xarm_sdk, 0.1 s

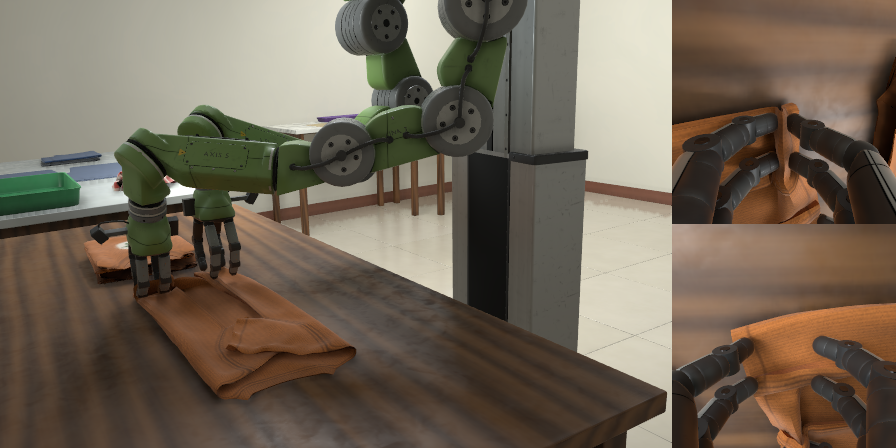R 439 -137 814, 0 2 -100, -17 98 2, 46, tips 18 -31 147, 18 31 147, -18 31 147, -18 -31 147. L 566 -100 807, 6 -36 -93, 11 -92 37, 3, tips 18 8 147, 18 -11 146, -18 -10 147, -18 11 147. Base. Camera 592 994 1156, -32 -92 -24, -94 34 -5
right.set_servo_cartesian([439.3, -136.6, 813.5, 178.9, 0.4, -170.0])
right.set_gripper_position(308)
right.move_thumb(18.5, -30.6, 146.8)
right.move_index(18.4, 31.0, 147.0)
right.move_middle(-18.4, 30.9, 146.9)
right.move_ring(-18.4, -30.6, 146.8)
left.set_servo_cartesian([565.7, -99.7, 806.9, 158.6, -1.1, 7.0])
left.set_gripper_position(22)
left.move_thumb(17.9, 7.7, 147.0)
left.move_index(18.4, -11.5, 146.1)
left.move_middle(-18.4, -9.6, 146.6)
left.move_ring(-18.4, 10.5, 146.8)
base.move(0.0, 0.0, 0.0)

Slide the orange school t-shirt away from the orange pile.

right.set_servo_cartesian([439.4, -136.3, 806.9, 179.6, 0.2, -170.0])
right.set_gripper_position(309)
right.move_thumb(18.5, -30.7, 146.7)
right.move_index(18.4, 31.1, 146.9)
right.move_middle(-18.4, 31.0, 146.9)
right.move_ring(-18.4, -30.8, 146.8)
left.set_servo_cartesian([565.7, -99.3, 806.3, 158.2, -1.1, 7.1])
left.set_gripper_position(0)
left.move_thumb(18.1, -9.9, 137.9)
left.move_index(18.4, 11.9, 134.8)
left.move_middle(-18.4, 15.8, 133.5)
left.move_ring(-18.4, -13.3, 134.1)
base.move(0.0, 0.1, 0.0)
